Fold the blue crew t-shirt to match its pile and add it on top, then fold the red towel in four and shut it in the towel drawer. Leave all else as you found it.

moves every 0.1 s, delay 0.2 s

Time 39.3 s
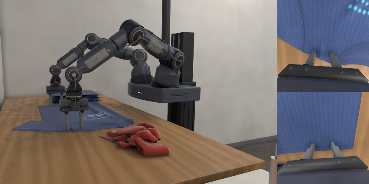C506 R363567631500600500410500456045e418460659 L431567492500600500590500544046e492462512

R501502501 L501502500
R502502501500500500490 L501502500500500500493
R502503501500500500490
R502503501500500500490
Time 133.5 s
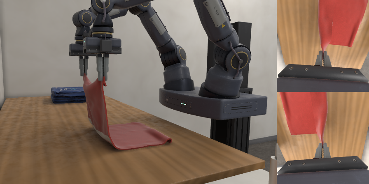C506 R441510497500600500410500457004e499423544 L471510434500600500590500543004e543424450

hold
hold
hold
hold
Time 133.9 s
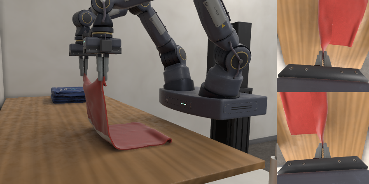C506 R441510497500600500410500457004e499423544 L471510434500600500590500543004e543424450

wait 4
R501496500 L501496500
R501493499 L501493499
R500488498 L500488498
R500485498 L499486498
R498482497 L498482497
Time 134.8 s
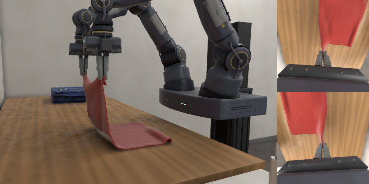C506 R441508497500600500410500457004e499423544 L471508434500600500590500543004e544424450

R497480495 L497480495
R494479494e499505491 L494479494
R492481493 L492481493
R487485492500501501500 L487485492
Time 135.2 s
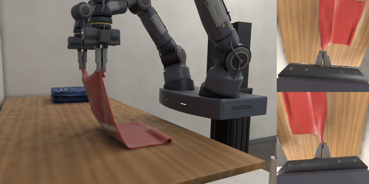C506 R440501495500600500410500457004e499423543 L469501432500600500590500543004e544424450

R484491491500501502500 L484490491499501501500
R480496490499500503500 L480495491499501503500
R481500491498500504500 L481499491498500505500
R486505494498500504500 L486506494498500505500
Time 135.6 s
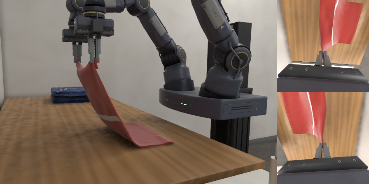C506 R434496491499600500409499458004e496428538 L463496428499600499591501542004e539428450

R494512497498501504500 L493513497498500504500
R499518500 L499518500
R502521502499500502500 L503521501499501502500
R503522503 L504522502
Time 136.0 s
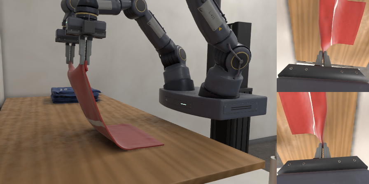C506 R428499489494600497409493458004e495430537 L458499425494600497590507542004e537430449

R504521503 L504521502
R504519502 L504519502
R504515502 L504515502
R504511502 L503510502
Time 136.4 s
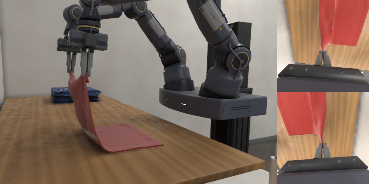C506 R429508489493600497410492458004e494430538 L459508426493600497591508542004e537430448

R503508502 L503507502
R502504501499501501500 L502503501
hold
L501499501499500501500
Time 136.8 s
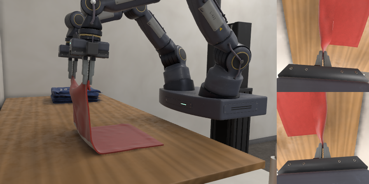C506 R430513490493600497410492458004e494430538 L460513426493600497591508542004e537431448

L501499501
hold
hold
hold
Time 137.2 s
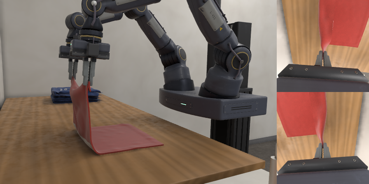C506 R431513490492600496410491458004e495430538 L460513426492600496590509542004e537430448

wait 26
R503501501500500501500 L503501501500500501500
R506504502 L506504501
R509508502499500502500 L509508502499500502500
R511510503498500503500 L511511503499500503500
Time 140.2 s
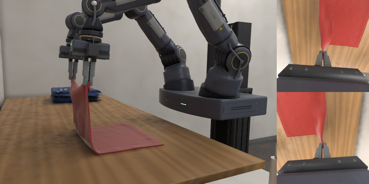C506 R431514490492600496410491458004e495429538 L461514427492600496590509542004e538430448

R515513504498499504500 L515514504499500503500
R518515505498499504500 L518515504498500504500
R519516506498500504500 L520516506498500504500
R519516507498500504500 L520515507498500505500
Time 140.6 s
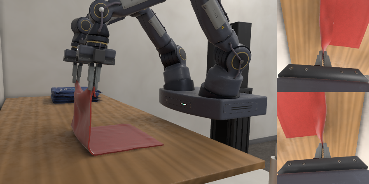C506 R436519491488599494411487457004e498426540 L465519428489599495590513542004e542426448

R519515508498500505500 L520515507498500505500
R520515509498500505500 L520515507498500505500
R520514509498500504500 L519515508498500504500
R519515509498500504500 L520515508498500504500
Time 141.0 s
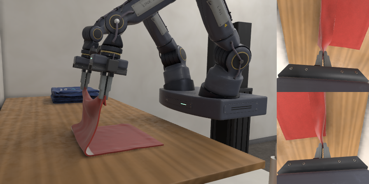C506 R443525494482598492412480458004e503422541 L473525430482598492589520542004e547422448

R518515509498500505500 L519515509497501504500
R518515508498500505500 L519515509497500505500
R519516508498500505500 L518515509497500506500
R518516509498500505500 L518516508498500506500
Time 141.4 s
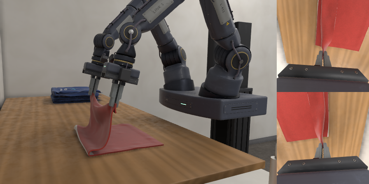C506 R451532497476596489413474458004e507419541 L481532433477597489588526541004e550420451

R518517509497500506500 L518517508498500505500
R517517508497500506500 L517517508497500505500
R518517508498500505500 L517517508497500505500
R518516509498500505500 L517516509497500505500
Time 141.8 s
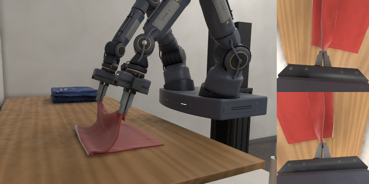C506 R458539500469594485415466459003e511419536 L488539436470594486585533540004e548419455

R518516509497500505500 L518516509498500505500
R517517508497500506500 L518516509497500506500
R517517508498500505500 L517517508497500505500
R517517509498500505500 L517517508497500505500e475515524
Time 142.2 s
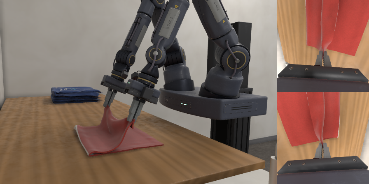C506 R465546504463591482418459461003e517422527 L495546440463591483583541539004e541420466

R516517508498500505500e511516474 L517517507498500505500e476517518
R516517508498500505500 L517516507498500505500e476520518
R515515507498500505500 L515515507498500505500e477521517
R512511507498500504500 L512511506498500504500e481519512
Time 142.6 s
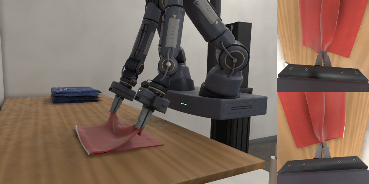C506 R471553507457588480421452462003e522428516 L502553443457588480580547538004e531427475

R510509505498500503500 L509509505498500503500e486515506
R507507503 L507506503e491510500
R504503502499500501500 L504504502499500502500e495506497
Le498502499
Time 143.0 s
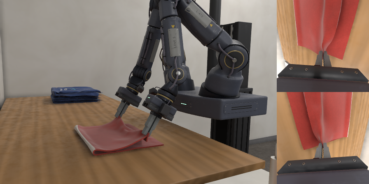C506 R476558509453585478423448463003e525434510 L506558445453585478577552536004e525433478

R501499501500500501500
L501498500500500500500
L501499500
hold
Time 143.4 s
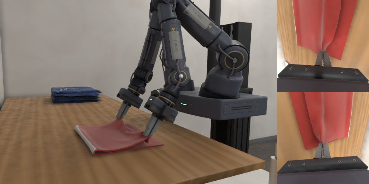C506 R476559509452585478424447463003e525434509 L506559445452585477577553536004e525434477

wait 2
R500500500
R500500499
hold
R501499500
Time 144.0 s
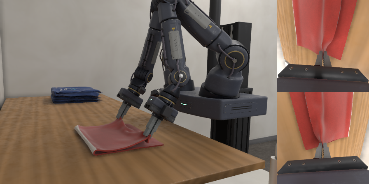C506 R476559509452585478424447463003e525435509 L507559445452585478577553536004e525434477

hold
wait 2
R501499500500500498500 L501498501501500498500
R501498501502500496500 L501497501502500496500
R500496501503501493500 L500496501503500493500
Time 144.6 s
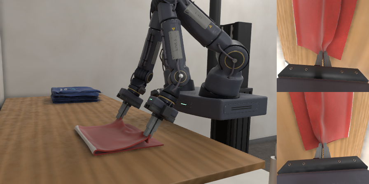C506 R476559509452585478423447463003e525434510 L507559445452585478577553536004e526433477

R501495501504501491500 L501496501504500491500
R501495501505500488500 L501495501506500488500
R502495502507500485500 L502495501507500486500
R501495502507500484500 L502495501507500484500
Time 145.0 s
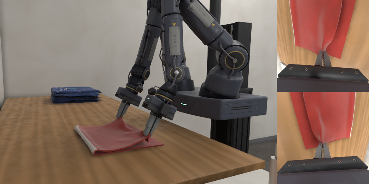C506 R477557509462591482418458461003e519428518 L507558445462591482582542539004e532427471

R502495502507500484500 L503495501507500484500
R503497502507501484500 L503496501507500484500
R504498502508501484500 L504498501507500484500
R504500502508500484500 L504499502508500484500
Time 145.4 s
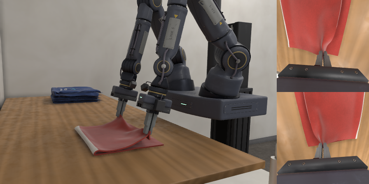C506 R477556509482598491411480458003e507424532 L507556445482598491589520542004e541424455

R504500503507500484500 L504500503508500484500
R504501503507500484500 L505501503508500484500
R504501503507500484500 L505502503508500484500
R505502502507500484500 L505502502507500484500
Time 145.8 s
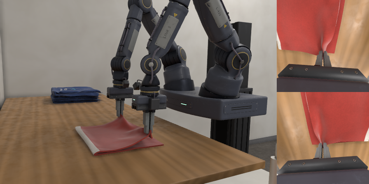C506 R478556510504600502409505458003e497428538 L508556446504600502590496543004e542428445

R505502502507500484500 L505501502507500484500
R505502502507500484500 L504501503508500484500
R504502502507500484500 L504502502508500484500
R503504502507500485500 L503504502507500484500
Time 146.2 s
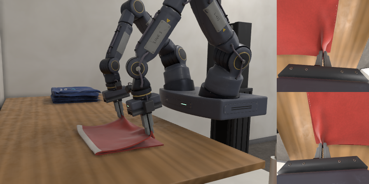C506 R480557511526596512413529459003e489436538 L510556447526596512587471541004e537436440

R502505502507500485500 L503505502507500485500
R502505501506500487500 L502505502506501487500
R502505501506500489500 L502505501505500489500
R502504501504500491500 L502504501504500491500
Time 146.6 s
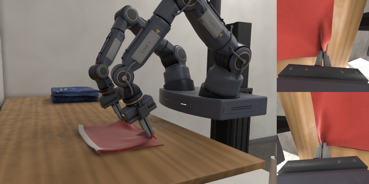C506 R480558511546586521422550463003e482446536 L511558447546586522578449537004e530446438

R502503501503500493500 L502503501503500493500
hold
hold
L501499500
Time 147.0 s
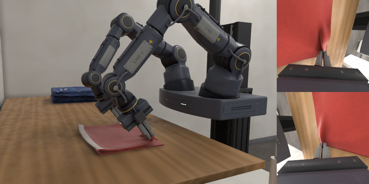C506 R481560511555579526428561466003e480452534 L511560447555579526572439534004e527452437

L501499500500500499500
hold
hold
hold
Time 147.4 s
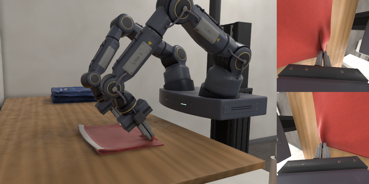C506 R481560511555579526428561466003e480452534 L511560447556579526571438534004e527452437

hold
R501499501500500500518 L501499501500500500518
hold
hold
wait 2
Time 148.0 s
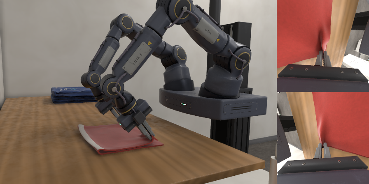C506 R481560511555579526428561466020e480452534 L511560447556579526571439534004e527452438

hold
hold
hold
R499497500500500500504 L500497500500500501503
R498492499500500501500 L498492499500500502500
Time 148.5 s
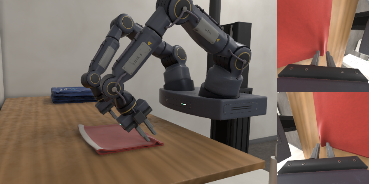C506 R481560511555579526428561466021e480452534 L511560447556579526571438534022e527452437

R495485498499500503511 L495485498499500503507
R493479497498500504500 L493479497498500505500
R491474497496500507506e511476506 L492474497496500507504
R491470496495500511500 L490470496495500511500
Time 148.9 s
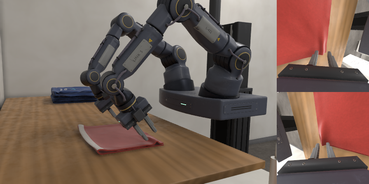C506 R479556511553581525427559466032e481448535 L509556446553581525573441534032e530448438

R491468495494500514503 L489469496494500514503
R490469495493500515500 L490469496493500515500
R490470495493500515504 L490470496493500515504
R490471495492500515500 L490470496493500516500
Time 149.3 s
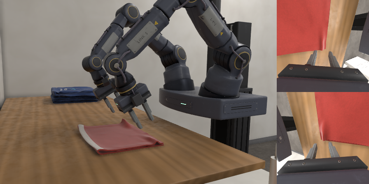C506 R475544509540590519419544462039e489434540 L505544445539590519581456538039e539434440

R491472495493500515503 L491472497493500516503
R492473496493500516500 L491473498492500516500
R494477496494500514500 L493478499493500514500
R496482497494500512500 L495482499494500512500
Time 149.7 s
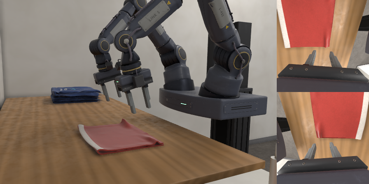C506 R471533506520598509412522459046e499422547 L501533443518598509589479542046e551422444

R497487498495500510503 L496487500496500509503
R498491499497500507500 L497490500497500507500
R499494499498500504500 L499494501498500504500
R500497500499500502500 L500497501499500502500
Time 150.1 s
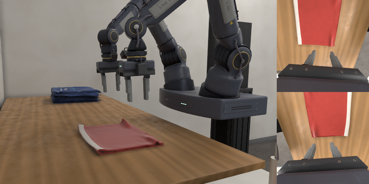C506 R469526505503600501409503458049e505416552 L499526443503600502591497542049e558417447

hold
hold
hold
B498499500
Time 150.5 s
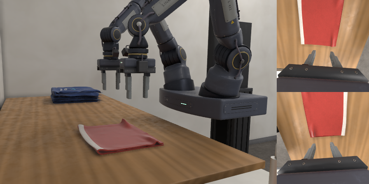C506 R469525505501600500409500458049e506416552 L498525443500600500591500542049e559416447

B493495500
B485490500
B477485499
B468480499
B462476499
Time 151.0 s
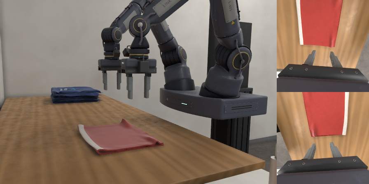C506 R471525508501600500409501458049e509416558 L501525446500600501591500542049e563416452

L501499501 B455471499
B449467499
B445465499
B442463499
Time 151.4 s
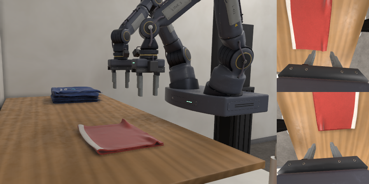C506 R481525525501600500409501458049e520416576 L511525463500600501591500542049e573416470

B439460499
B438460499
B438460499
B439461499
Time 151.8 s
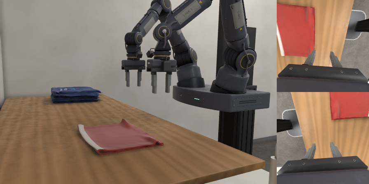C506 R496525550501600500409501458049e535416601 L525525488500600501591500542049e588416495

B441462499
R501499501 B444464498
B448467498
B454471499
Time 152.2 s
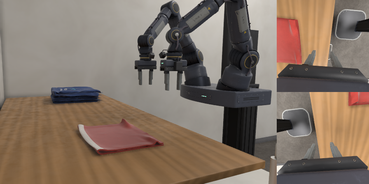C506 R512525575501600500409501459049e550416625 L540525513500600500591500542049e603416519

B461475500
B467478500
B475483499
B483489499
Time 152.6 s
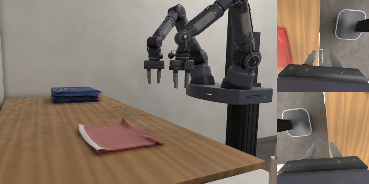C506 R523525594501600500409501459049e561416642 L552525531500600500591500541049e613417536

B491495500
hold
hold
hold
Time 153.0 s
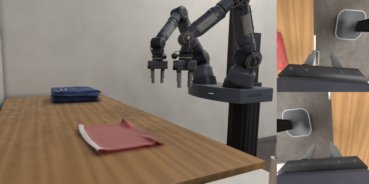C506 R527525600501600500409500459049e564416647 L555525538500600500591500541049e616417541

hold
L505501498499500502500
L509504494498500503500
L513507489498500505500
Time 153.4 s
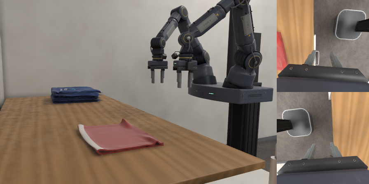C506 R527525600501600500409501459049e564416647 L555525537500600500591500541049e617416541

L517510485497500507500
L522514480495500510500
L524517478494500512497
L525519477494499513500
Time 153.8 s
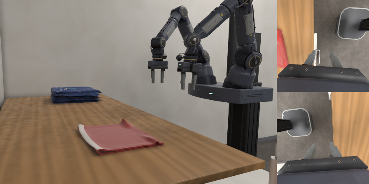C506 R527525600501600500409501459049e564416647 L561529532492600497591509541049e622415540

L523520477494499512500
L521522477494500512500
L519523477494500513500
L517524478494500514500
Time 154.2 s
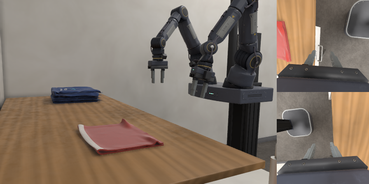C506 R527525600501600500409501459049e564416647 L570537522474596488587528540046e625414539

L516525478494500514500e455518502
L513526477493500514500e454529490
L511527476493499514500
L509530477493499514497
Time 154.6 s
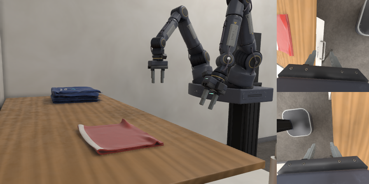C506 R527525600501600500409501459049e564416647 L577547513457588481580547537046e610421538

L507530478493500513497
L505532480494500513497
L502532481494500512497
L501534483495500512500
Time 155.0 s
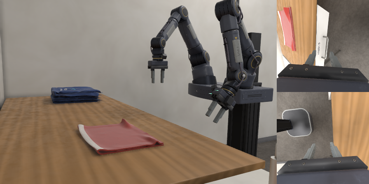C506 R527525600501600500409501459049e564416647 L581560504442577473570564532043e597442525

L500533484495500511500
L500529487496500510500
L499524490496500508500
L498518493497500506500
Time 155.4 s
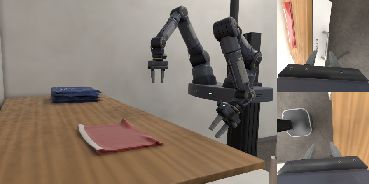C506 R527525600501600500409501459049e564416647 L581574496431565468559576527043e595465512

L498513495498500504500
L499506498
L500501500499500501500
hold
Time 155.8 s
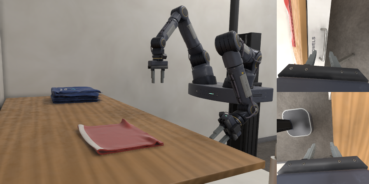C506 R527525600501600500409501459049e564416647 L580581493426558466552582524043e596475509

hold
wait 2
L500499500
hold
hold
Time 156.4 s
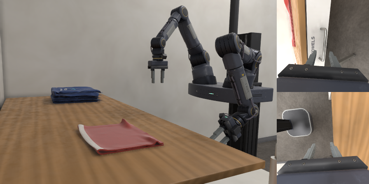C506 R527525600501600500409501459049e564416647 L580582493426557466552582524043e596475509

hold
L499501500
L497503500500500500497
L494506500
L491508499
L488511498
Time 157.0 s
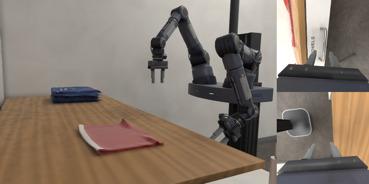C506 R527525600501600500409501459049e564416647 L579583493426557466552582524043e595476509

L487513497500500500496
L486513496
L486512495
L486512495
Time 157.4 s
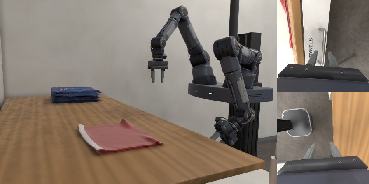C506 R527525600501600500409501459049e564416647 L574588491426557466552582524036e594480510

L486511494
L487509495
L489507496
L492505497
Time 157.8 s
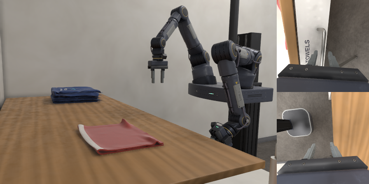C506 R527525600501600500409501459049e564416647 L568593489425557466552582524036e592484511

L494503498
L497501499
hold
hold
